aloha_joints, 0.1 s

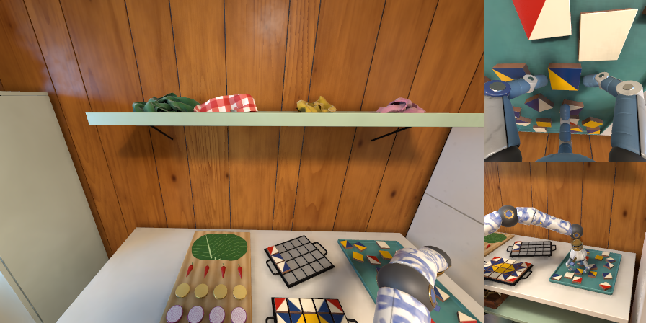R joints 35 67 -31 52 43 58 -125, 541 -477 23, 24 -5 -97, 51 86 8, 60, tips 0 -38 140, 33 19 140, -33 19 140. Torso joints 503. Base. Camera 33 154 768, 94 3 -35, 4 -100 0
[0.615, 1.178, -0.533, 0.904, 0.755, 1.017, -2.190, 0.42, 0.000, -0.038, 0.140, 0.033, 0.019, 0.140, -0.033, 0.019, 0.140, 0.503, 0.000, 0.000, 0.000]

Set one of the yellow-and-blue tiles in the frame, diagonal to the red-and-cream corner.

[0.616, 1.179, -0.533, 0.903, 0.755, 1.016, -2.190, 0.41, 0.000, -0.036, 0.137, 0.031, 0.018, 0.137, -0.031, 0.018, 0.137, 0.503, 0.000, 0.000, 0.000]
